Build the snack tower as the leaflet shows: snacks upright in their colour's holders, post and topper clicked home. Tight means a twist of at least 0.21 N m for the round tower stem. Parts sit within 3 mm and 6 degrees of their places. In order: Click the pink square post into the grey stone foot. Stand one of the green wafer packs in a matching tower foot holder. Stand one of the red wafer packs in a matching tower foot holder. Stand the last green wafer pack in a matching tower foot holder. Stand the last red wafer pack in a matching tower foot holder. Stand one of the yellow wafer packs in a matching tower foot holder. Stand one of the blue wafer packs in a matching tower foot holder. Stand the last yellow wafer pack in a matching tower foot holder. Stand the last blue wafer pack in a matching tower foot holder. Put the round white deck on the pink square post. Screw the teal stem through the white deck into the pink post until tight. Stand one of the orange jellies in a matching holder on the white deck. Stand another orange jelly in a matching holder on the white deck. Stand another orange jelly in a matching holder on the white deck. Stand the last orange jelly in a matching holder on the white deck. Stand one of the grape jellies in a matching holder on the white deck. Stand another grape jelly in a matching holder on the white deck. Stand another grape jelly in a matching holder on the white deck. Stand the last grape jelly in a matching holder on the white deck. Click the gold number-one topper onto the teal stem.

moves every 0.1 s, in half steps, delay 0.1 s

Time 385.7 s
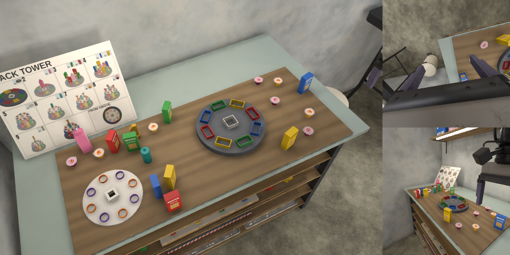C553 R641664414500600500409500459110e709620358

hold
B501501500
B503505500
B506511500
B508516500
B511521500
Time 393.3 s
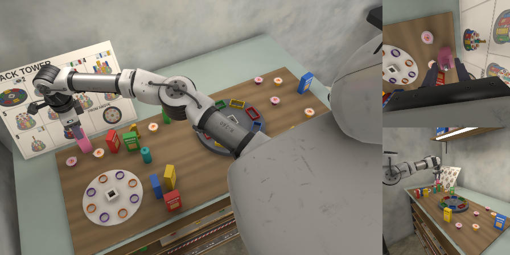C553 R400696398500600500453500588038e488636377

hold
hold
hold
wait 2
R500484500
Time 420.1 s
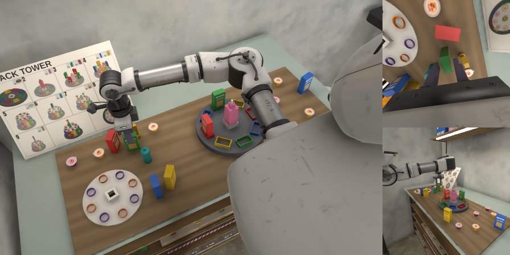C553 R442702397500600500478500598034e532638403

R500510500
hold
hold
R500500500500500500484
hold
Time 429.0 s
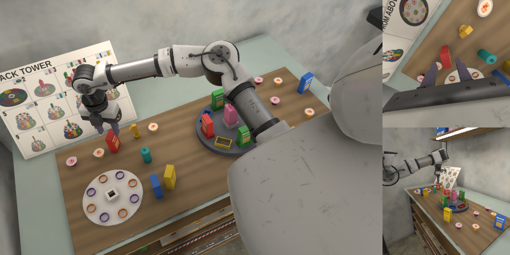C553 R426696397500600500599500485044e515625394

R498540500
R500534502
R500520500
R500508500
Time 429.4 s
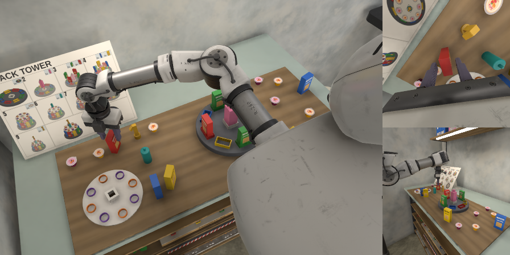C553 R426704397500600499599500485044e514629395

hold
R500502500500500500474
hold
R500500500
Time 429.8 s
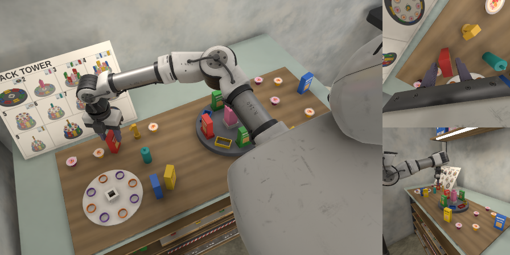C553 R426705397500600499599500485044e514629395

hold
hold
hold
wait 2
R500484500500500500505
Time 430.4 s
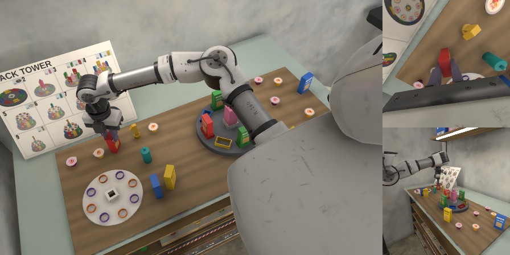C553 R426705397500600499599500485021e514629395

R504466499500498500500
R514440502500494500500
R529422506500492500500
R550420511500490500500
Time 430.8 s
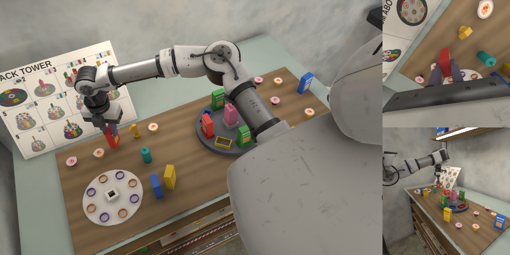C553 R428695398500600500599500487021e516625395

R571430515500488500500e571468517
R585448519500488498500e586492525
R596464522500490498500e592494522
R600474523500490498500e598506521
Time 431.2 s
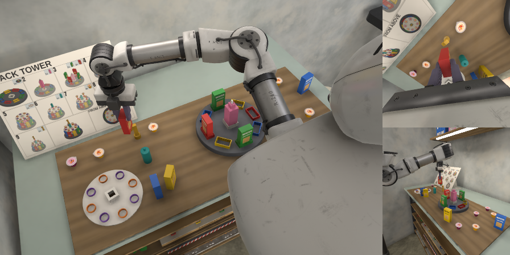C553 R444681401500600500600500496021e531619398

R600478523500488498500e597518519
R600480525498488498500e598514511
R602480525498490498500
R602480523500490498500
